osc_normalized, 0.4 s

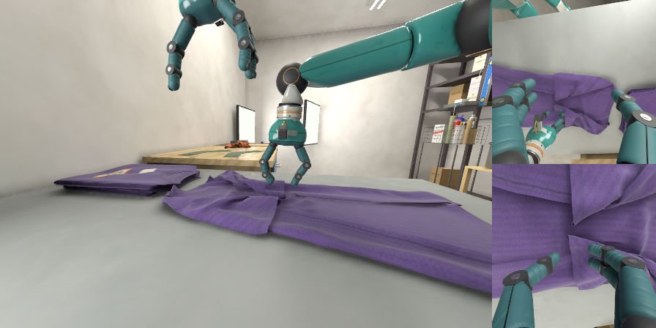R 494 -319 55, 4 4 -100, 72 70 5, 42, tips 0 -30 146, 12 29 146, -12 29 146. L 444 -119 259, -14 6 -99, 76 65 -6, 115, tips 0 67 145, 12 -65 146, -12 -65 147. Base. Head -28 10. Camera 178 -44 166, 87 -46 -17, -47 -88 0

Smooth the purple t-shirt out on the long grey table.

[0.005, 0.009, -0.093, 0.000, 0.000, 0.000, 0.33, 0.000, 0.000, 0.000, 0.000, 0.000, 0.000, 0.000, 0.000, 0.000, 0.000, 0.000, 0.000, 0.000, 0.000, 0.000, -0.82, 0.000, 0.000, 0.000, 0.000, 0.000, 0.000, 0.000, 0.000, 0.000, 0.000, 0.000, 0.000, 0.000, 0.000]
